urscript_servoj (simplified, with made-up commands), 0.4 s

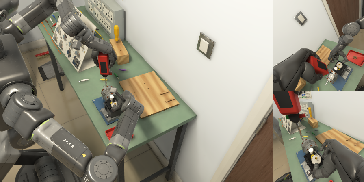R joints 54 62 -63 109 105 -46 7, 403 -140 103, -36 51 -78, 82 58 0, 30, tips 16 16 107, 16 78 107, 6 44 74, -10 40 66, -22 39 59. L joints 111 16 -83 114 74 -83 77, 387 -73 297, 1 -2 -100, -91 42 -2, 35, tips 6 -20 123, 22 -69 125, 5 -71 126, -13 -71 122, -27 -67 109. Torso joints 285. Base. Camera 77 -841 992, 37 59 -72, 86 -51 3
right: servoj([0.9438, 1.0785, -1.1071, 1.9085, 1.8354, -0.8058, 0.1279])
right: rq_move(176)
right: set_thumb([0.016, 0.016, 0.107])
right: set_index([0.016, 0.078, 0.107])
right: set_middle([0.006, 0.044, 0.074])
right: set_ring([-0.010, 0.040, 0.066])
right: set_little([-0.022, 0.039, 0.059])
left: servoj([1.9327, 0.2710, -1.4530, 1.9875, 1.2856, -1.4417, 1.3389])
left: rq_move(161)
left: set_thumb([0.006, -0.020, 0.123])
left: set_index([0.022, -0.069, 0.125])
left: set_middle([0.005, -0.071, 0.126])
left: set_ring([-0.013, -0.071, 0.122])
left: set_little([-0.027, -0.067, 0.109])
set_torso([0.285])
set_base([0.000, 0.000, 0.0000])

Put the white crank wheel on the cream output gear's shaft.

right: servoj([0.9204, 1.0742, -1.0859, 1.8794, 1.9128, -0.8140, 0.0791])
right: rq_move(175)
right: set_thumb([0.016, 0.015, 0.107])
right: set_middle([0.006, 0.044, 0.075])
right: set_ring([-0.010, 0.040, 0.065])
right: set_little([-0.021, 0.039, 0.060])
left: servoj([1.9342, 0.2711, -1.4516, 1.9869, 1.2878, -1.4432, 1.3377])
left: rq_move(201)
left: set_thumb([0.015, -0.059, 0.110])
left: set_index([0.020, -0.048, 0.118])
left: set_middle([0.006, -0.060, 0.122])
left: set_ring([-0.013, -0.066, 0.121])
set_base([0.000, 0.000, 0.0002])
